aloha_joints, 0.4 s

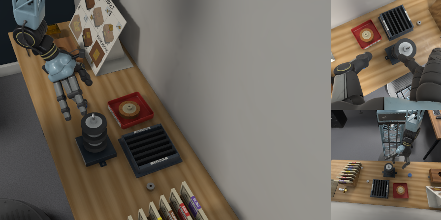R joints -12 42 13 142 55 -42 85, 530 81 1034, 46 -27 -85, -49 -87 1, 72, tips 0 -51 176, 30 121 160, 0 44 178, -30 125 157. Torso joints 744. Camera 297 -812 1944, 37 57 -74, 89 -45 9
[-0.202, 0.735, 0.232, 2.486, 0.956, -0.725, 1.492, 0.47, 0.000, -0.051, 0.176, 0.030, 0.121, 0.160, 0.000, 0.044, 0.178, -0.030, 0.125, 0.157, 0.744]

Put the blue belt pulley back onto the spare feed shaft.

[-0.236, 0.815, 0.267, 2.449, 0.751, -0.751, 1.429, 0.39, 0.000, -0.045, 0.176, 0.030, 0.124, 0.157, 0.000, 0.038, 0.178, -0.030, 0.123, 0.158, 0.744]
